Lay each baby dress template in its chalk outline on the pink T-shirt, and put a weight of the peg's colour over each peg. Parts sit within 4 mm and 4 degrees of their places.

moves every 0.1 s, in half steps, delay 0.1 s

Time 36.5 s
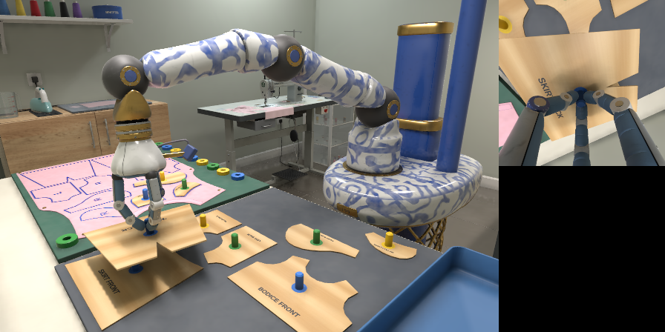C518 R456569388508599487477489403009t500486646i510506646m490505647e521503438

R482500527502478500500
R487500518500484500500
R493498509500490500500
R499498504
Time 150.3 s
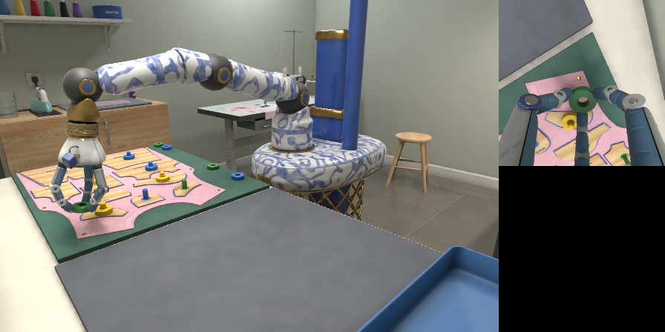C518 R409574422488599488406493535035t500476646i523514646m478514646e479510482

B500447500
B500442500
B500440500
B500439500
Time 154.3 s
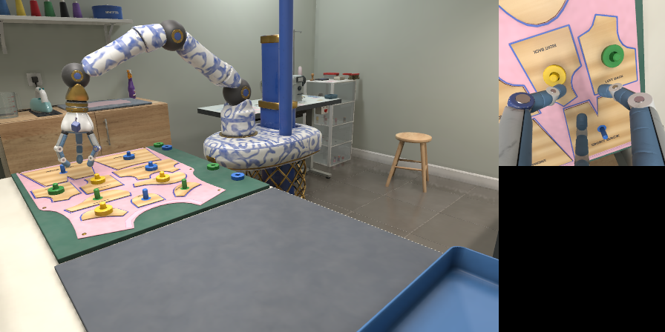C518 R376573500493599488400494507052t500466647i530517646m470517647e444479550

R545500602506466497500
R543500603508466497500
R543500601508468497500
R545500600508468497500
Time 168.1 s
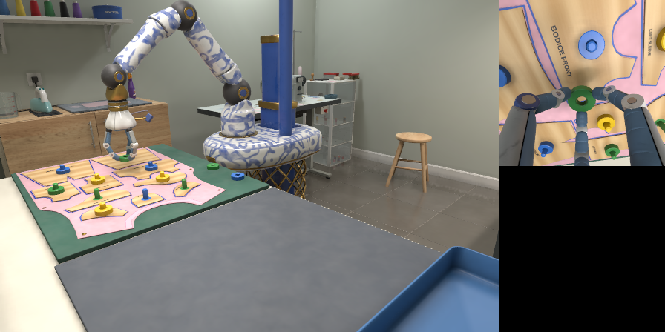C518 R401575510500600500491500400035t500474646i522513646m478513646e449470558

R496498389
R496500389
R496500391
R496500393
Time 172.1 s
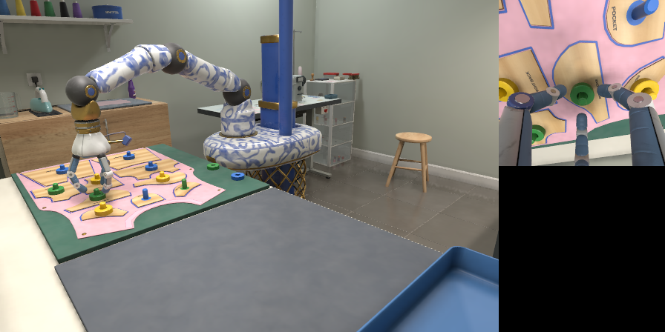C518 R402578464499600499492499400052t500466646i530517647m470517647e446494533

R570484562
R575494568
R577498568502500498500
R577500568
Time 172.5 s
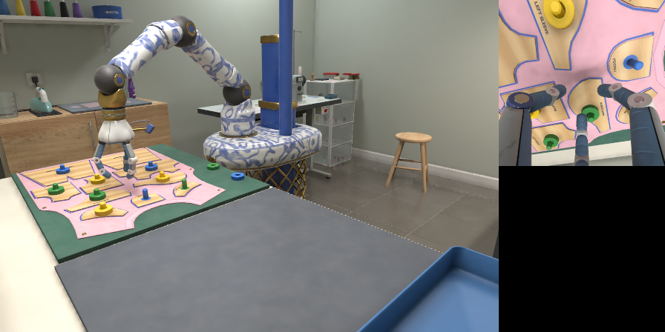C518 R417575477499600499492499400052t500466646i530517647m470517647e455475544

R576500566
R576498566
R578498565
R578500565
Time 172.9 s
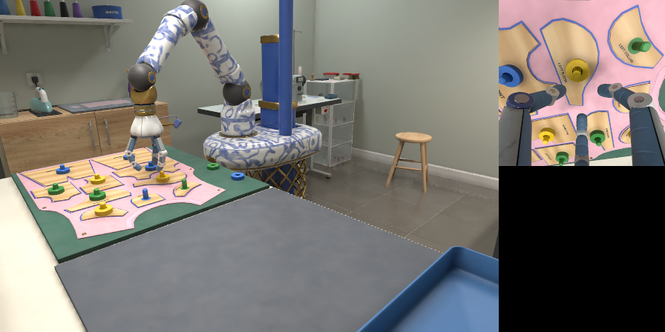C518 R434575491499600499492499400052t500466646i530517647m470517647e465464554

R576500566
R576500566
R576500566502502498500
R576498564
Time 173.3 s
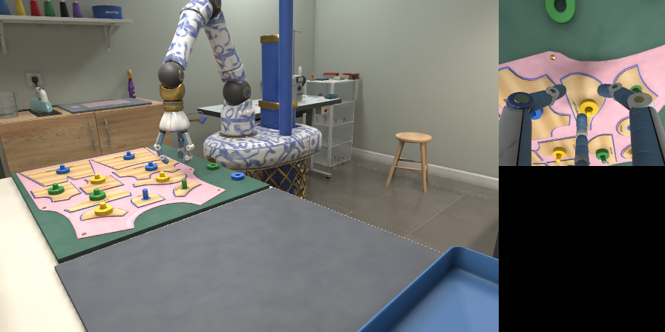C518 R451575506499600499492499400052t500466646i530517647m470517647e475457564

R574498564
R567502559502500498500
R560508550
R541514534
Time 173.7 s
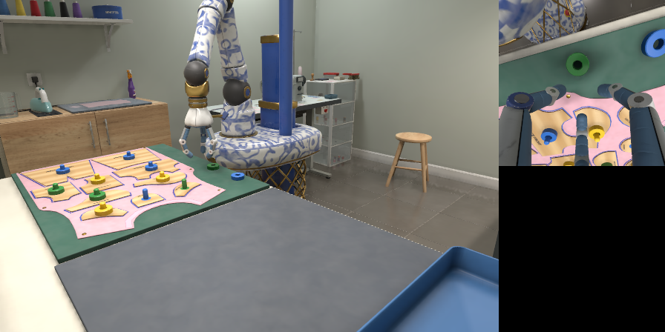C518 R467575519499600499491499400052t500466646i530517647m470517647e484453574

R525518521
R511514508
hold
hold
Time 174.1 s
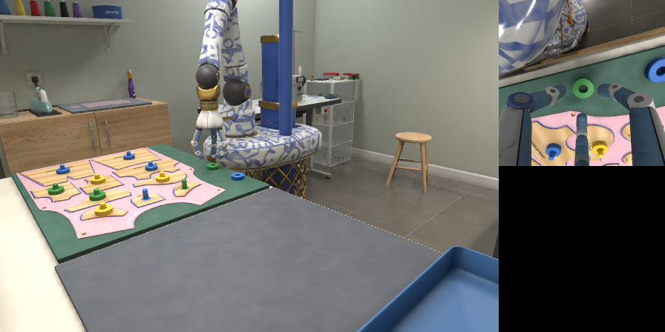C518 R472578523500600500491500400052t500466646i530517647m470517647e485453573

hold
R502528498502500498500
R504552497t500502500i498499500m503499500
R502542498t500504500i496498500m504497500
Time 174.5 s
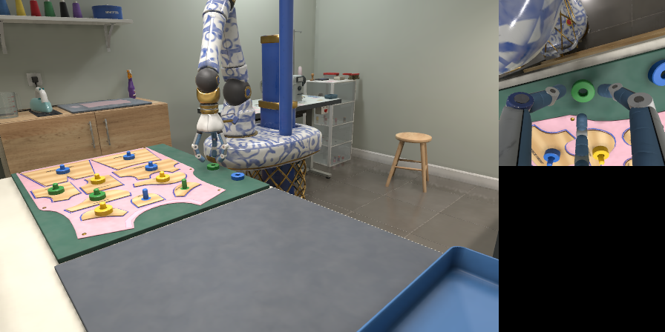C518 R472584522501600501491501400052t500466646i530517647m470517647e481454568

R502520500t500504500m504497500
R500506500t500504500i496498500m504497500
Rt500504500i496498500m505498500
R500500500t500504500i496497500m505498500
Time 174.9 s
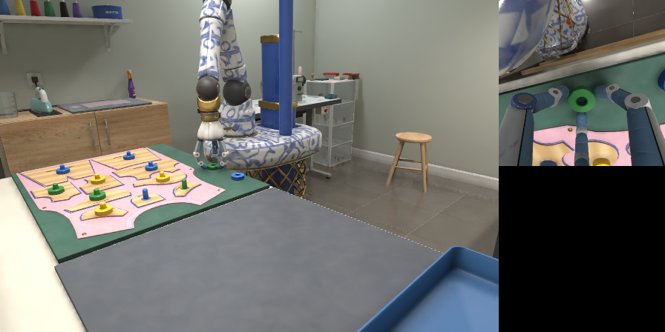C518 R472587522501600501491501400041t500471646i525515647m475514647e480455565

Rt500504500i496497500m505498500
Rt500504500i496497500m500500499
Rt500502499i496498498m505497498
R500498500t500507497i490495495m511493495
R500482500t500508496i488493494m514492494
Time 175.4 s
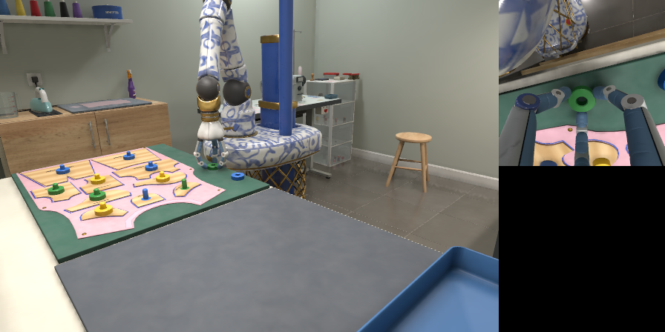C518 R472587522501600501491501400036t500474646i522513646m477513647e480455565

R497462496t500509497m513493495
R493452479i490494496
R485452456t500509497i489494496m513493495
R476464433t500510496i487493495m515492494
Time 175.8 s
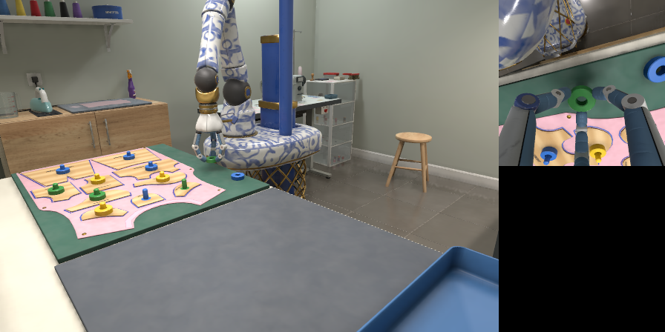C518 R471577517501600501491501400035t500474646i522513646m478513646e482454570

R472482417t500512496i485492494m516491493
R470494407t500512495i484492492m516491492
R470498407
R470500407
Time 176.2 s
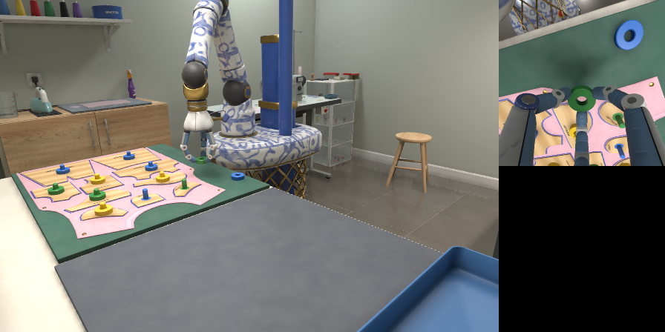C518 R464575499501600501491501400035t500474646i522513646m478513646e476459558

R468500408
R471500415
R477502429
R482504448498498502500
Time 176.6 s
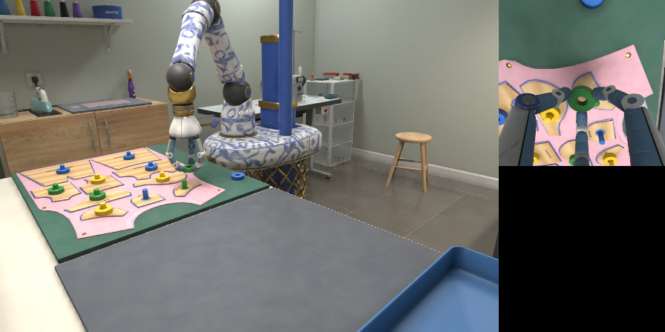C518 R458575480502600501491502400035t500474646i522513646m478513646e470467546

R487504466
R495502482
R499500494
hold
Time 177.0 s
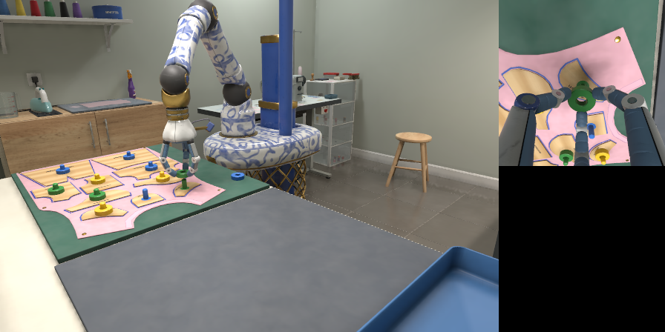C518 R456576476501600501492501400035t500474646i522513646m478513646e469469543

hold
hold
R502502500
R502506500
R502512500
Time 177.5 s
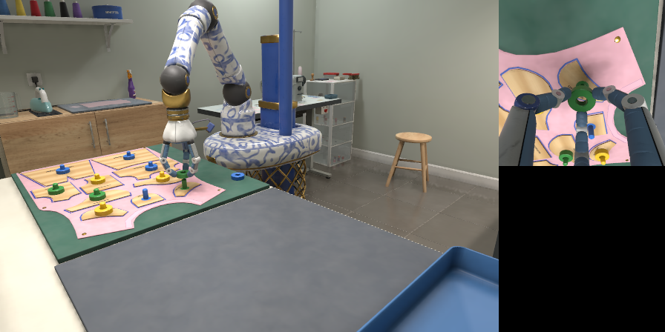C518 R456577475501600501492501400035t500474646i522513646m478513646e469470542

R500514500
R500516500
R500520500
R500522500
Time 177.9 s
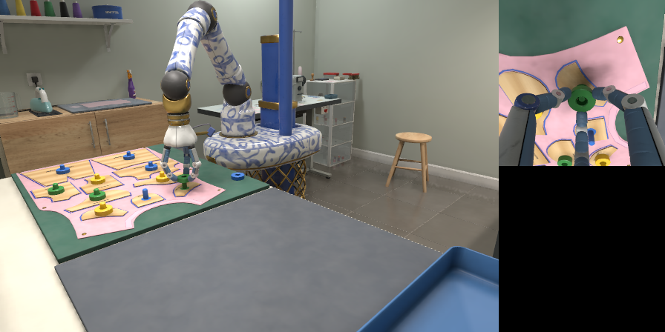C518 R457581475501600501492501400035t500474646i522513646m478513646e469471541

R498524500t500509497i488494496m513493495
R498520502t500503499i496498499m504497499
R500512500t500499500i501500500m499500500
R500506500t500499500i501500500m499500500
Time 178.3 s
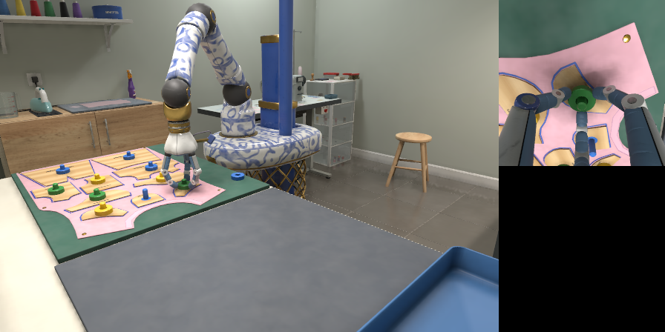C518 R456585475501600501492501400037t500473646i523513646m477513647e468473539

Rt500498500i501501500m499501500
R500500502t500498500i502501500m498501500
Rt500495500i504503500m495503500
Ri505503500
R500498500t500499500i502501500m499501500
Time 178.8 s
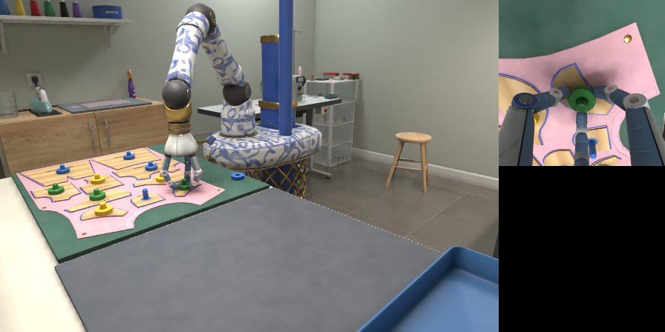C518 R456585476501600501492501400045t500469646i526515646m473515647e468473539

R500484500t500497500i503502500m498502500
R502464502i502501500
R522454513
R547454528
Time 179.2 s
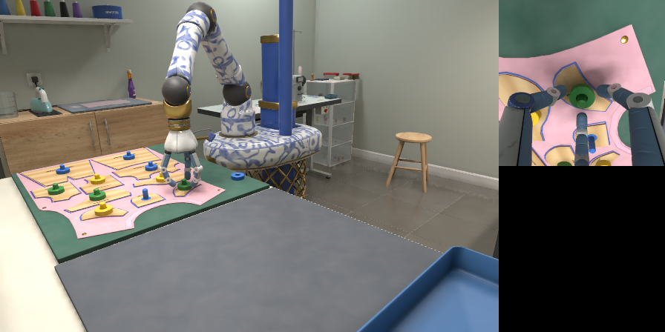C518 R457580476501600501492501400051t500466646i529517647m471517647e470469542

R571468540
R586484548500502500500
R591494553
R591498555
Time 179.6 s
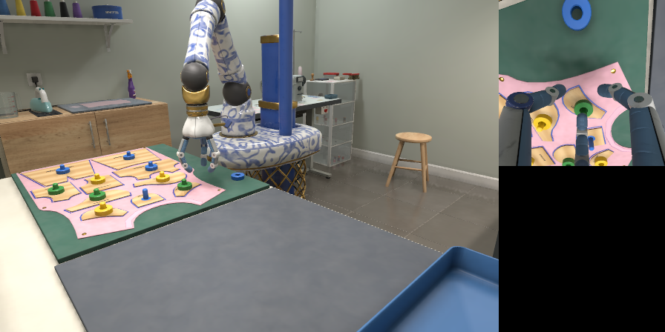C518 R473575485500600500491500400052t500465646i530517647m470517647e479462551

R586502550
R575506542500500498500
R553514531
R531518520
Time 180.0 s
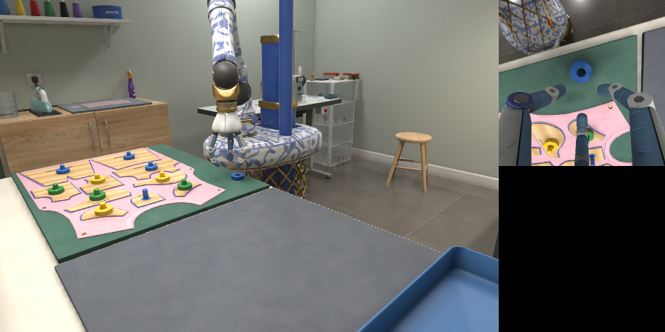C518 R491576495500600500491500400052t500465646i530517647m470517647e485458556

R515516508
hold
hold
hold
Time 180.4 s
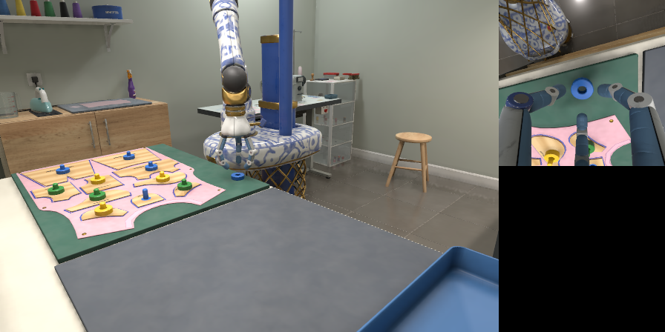C518 R494578497500600500491500400052t500465646i530517647m470517647e486459555

R500526500
R500550500t500502500i498499500m503498500
R500544500t500504500i496498500m505497500
R500522500t500504500
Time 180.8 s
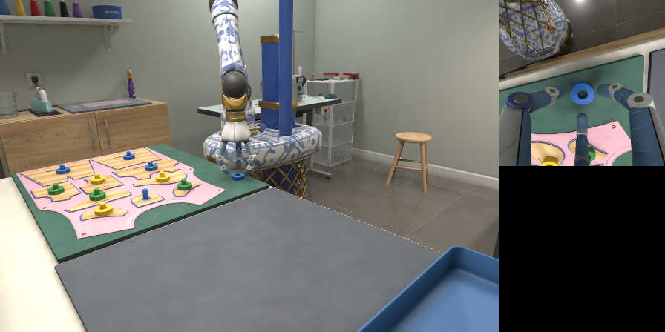C518 R494585496500600500491501400050t500466646i529517647m472517647e485462549

R500508500t500504500i496498500m505497500
Rt500504500i496498500m505497500
Rt500504500i496498500m505497500
Rt500504500i496497500m505497499
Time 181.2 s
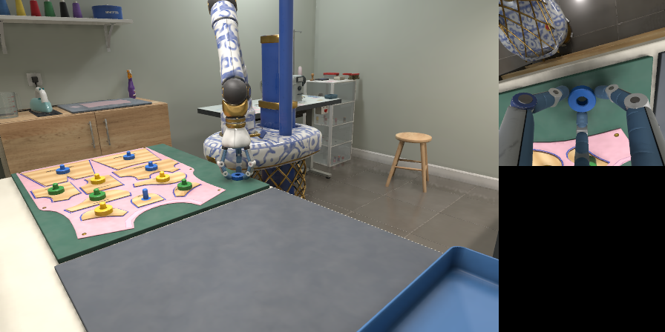C518 R494587496500600500491500400039t500472646i524514647m477514647e485462548

Rt500501500i500499500m500500499
Rt500504499i494496498m507496497
R500496500t500509497i487493495m513492494
R500480500t500511496i485492493m516491493
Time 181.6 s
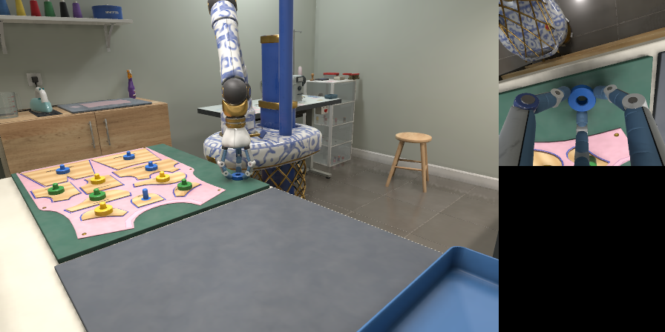C518 R494587496500600500491500400036t500473647i523513647m479512647e485462549

R496462499t500509497i488494495m512493495
R480452489
R462452475i488494495m513493495
R440464462t500511496i486493494m514492494
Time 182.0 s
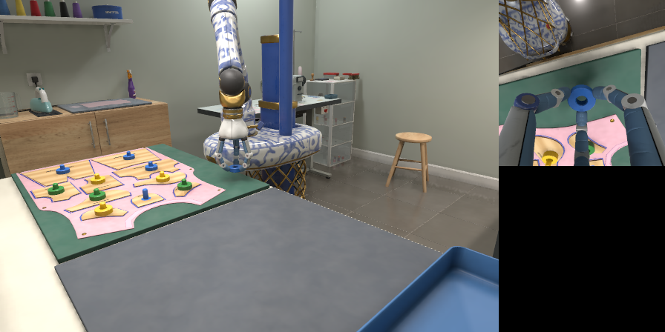C518 R490577494501600500491500400035t500473646i523513646m479512646e484459554

R424480453t500512495i485492493m516491493
R417492447t500513495i484492493m517491492
R415498448500498502500
R415500448t500512495
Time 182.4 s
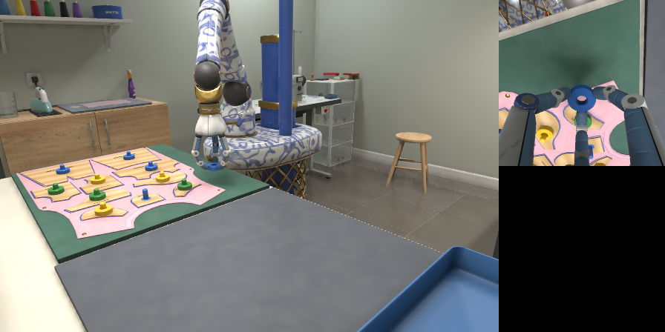C518 R472575483501600500492501400035t500474646i523513646m479512647e477463548

R417500447
R417500447
R417500447
R417500447
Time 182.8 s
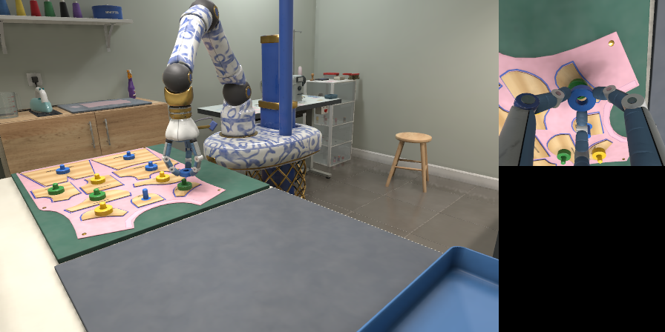C518 R454575472501600501492501400035t500474646i523513646m479512647e468471540

R420500449
R427500454
R438500461
R453502469
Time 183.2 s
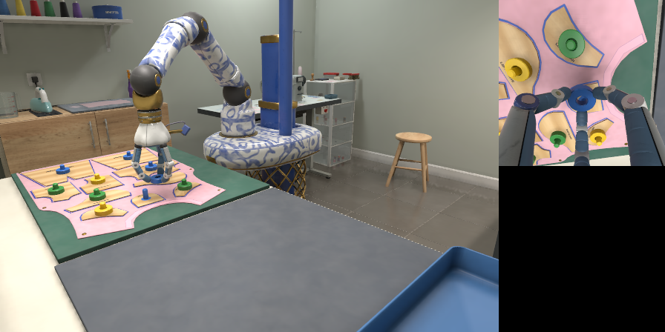C518 R438575462501600500492500400035t500474646i523513646m479512647e460482533

R467506479
R482504490
hold
hold
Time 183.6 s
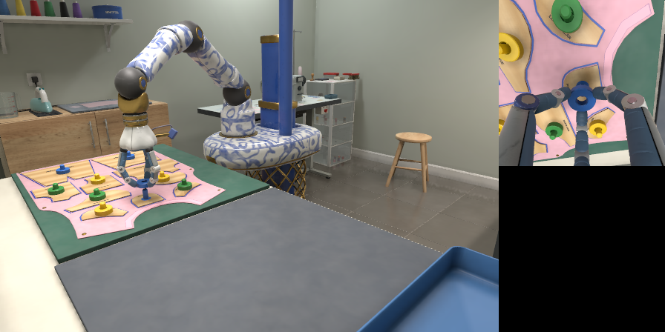C518 R433576459501600500492500400035t500474646i523513646m479512647e458485531

hold
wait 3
R502498500
hold
hold
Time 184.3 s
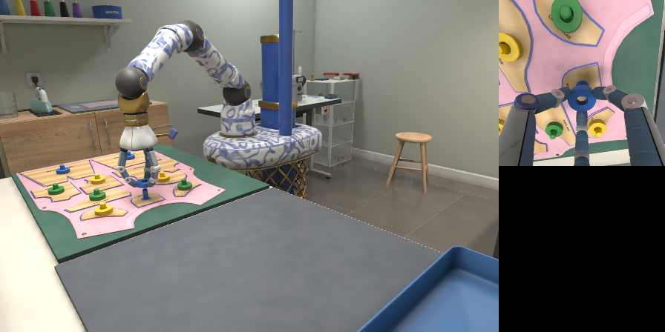C518 R433576459500600500492500400035t500474646i523513646m479512647e458485531

R500500502
hold
R498502500
R498506498
R498510498
R498512500
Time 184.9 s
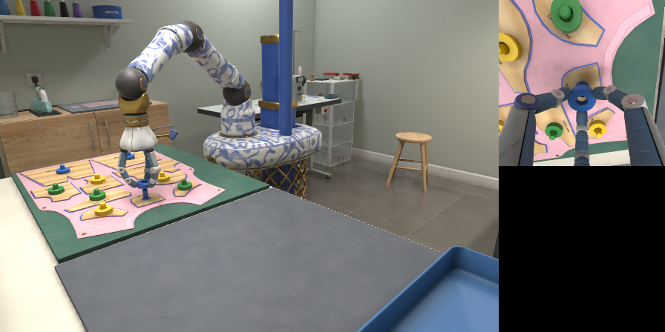C518 R433577459501600500492500400035t500474646i523513646m479512647e458486531

R500514502
R500518500
R500522500
R500524500
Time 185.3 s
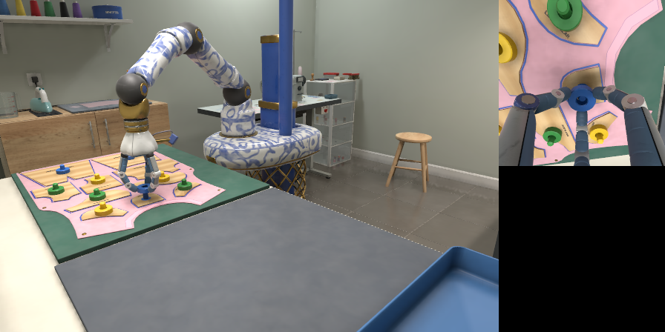C518 R433581459500600500492500400035t500474646i523513646m479512647e458488530

R500522502t500506498i491495497m508495497
R500516500t500501500i499500500m501500500
R500508500t500499500i501500500m499500500
Rt500498500i501501500m499501500
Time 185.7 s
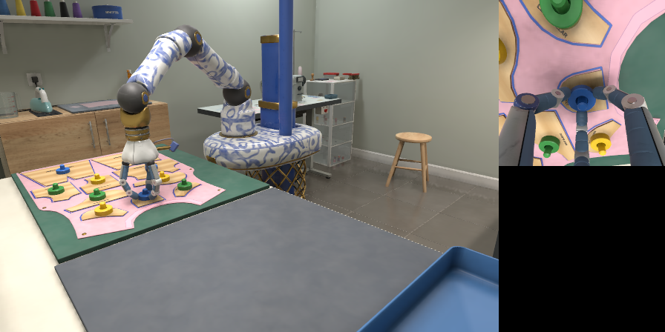C518 R433585459500600500492500400037t500473646i523514647m478513647e457489529

Rt500498500i502501500m499501500
Rt500498500i502501500m498501500
Rt500495500i505503500m494504500
Rt500496500i504502500
R500488500
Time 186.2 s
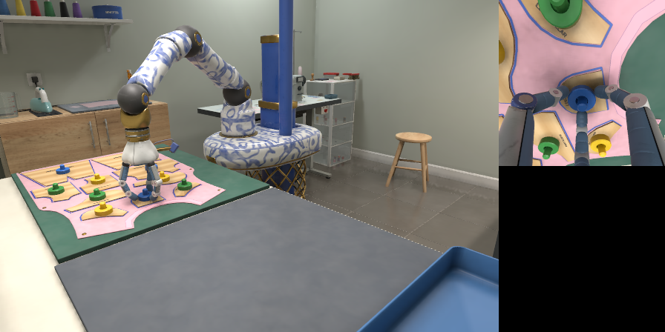C518 R433586459500600500492500400046t500468646i527516647m474515647e457489529

R500470500t500501500i500500499m499500499
R501448504t500495500i504503499m495502499
R503430508t500489500i509505500m491505500
R511422523t500484500i514508500m486508500
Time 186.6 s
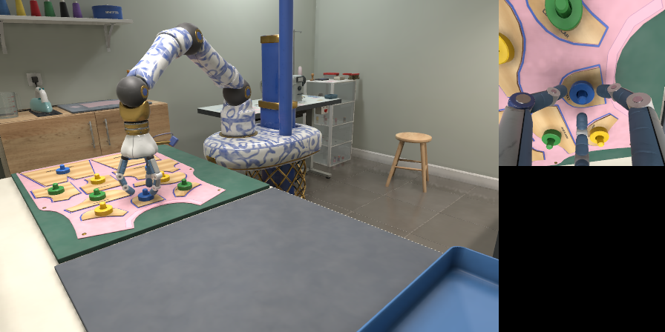C518 R433578459500600500492500400053t500465646i530517646m470517646e459484532

R520420541t500483500i516509500m484509500
R529428558t500482500i517510500m484510500
R535438572t500482500i517510500m484510500
R536452580t500486500i513508500m487508500
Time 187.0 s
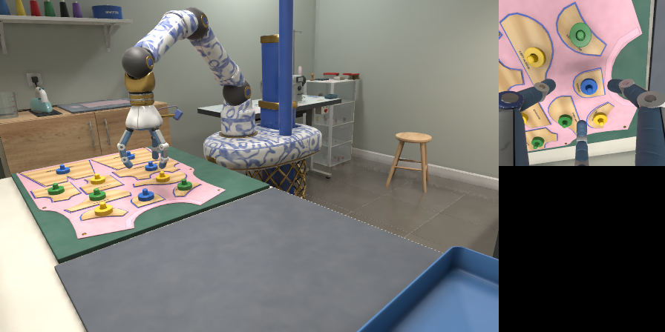C518 R438561469500600499492499400096t500444647i548528647m452528647e464470545

R539462585
R541472583t500496500
R537482575
R529490558
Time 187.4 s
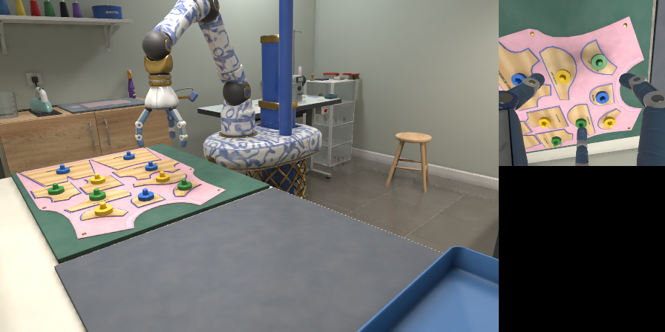C518 R447553487500600499492499400119t500432647i558534647m442534647e473459560

R521494543
R512496527
hold
hold
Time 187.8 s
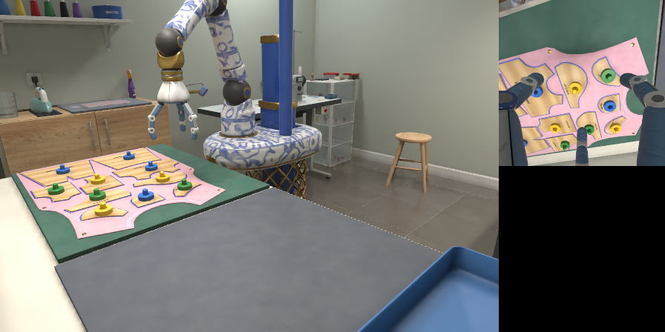C518 R451552495500600499492499400119t500432647i558534647m442534647e476456565

R500502500
hold
hold
hold
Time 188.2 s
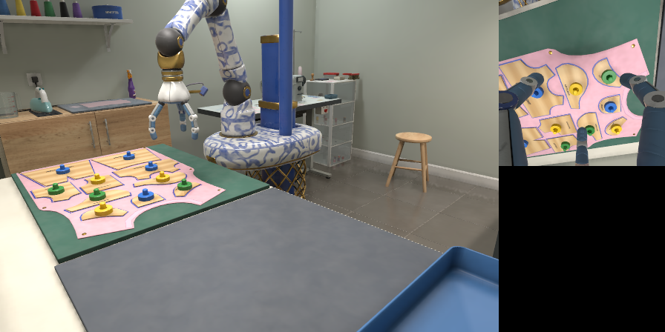C518 R451552495500600500492500400119t500432647i558534647m442534647e476456565

hold
hold
hold
hold
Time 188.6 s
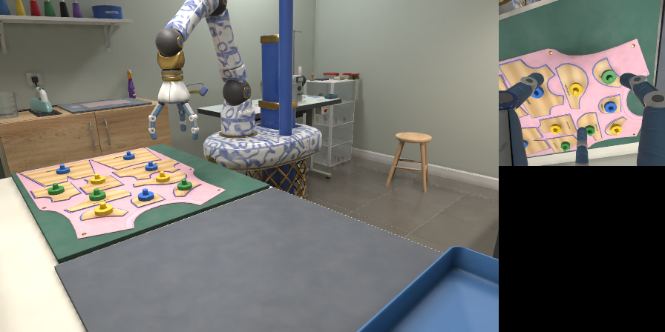C518 R451552495500600500492500400119t500432647i558534647m442534647e476456565

hold
hold
hold
hold
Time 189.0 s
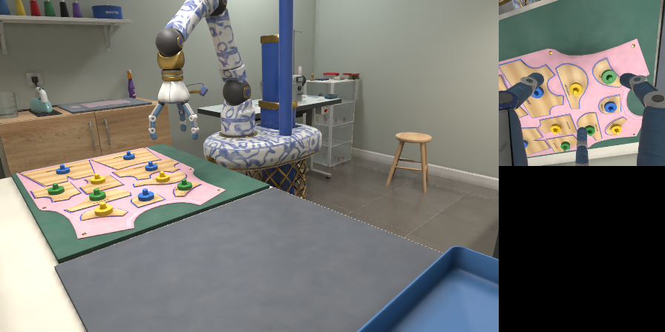C518 R451552495500600500492500400119t500432647i558534647m442534647e476456565

done
